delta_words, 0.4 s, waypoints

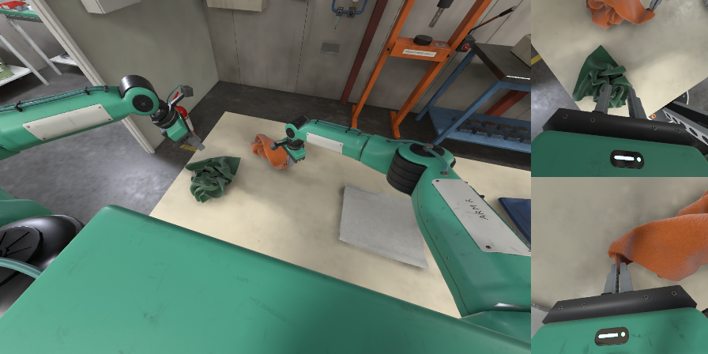R 116 633 526, -1 100 3, -48 -3 87, 4. L -226 422 439, 34 92 19, 50 0 -87, 30. Base. Head 17 54. Camera 1490, 0 82 58, 100 0 0

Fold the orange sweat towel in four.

R up 70 away 10 cw 4 close 4 L right 1 B500500500
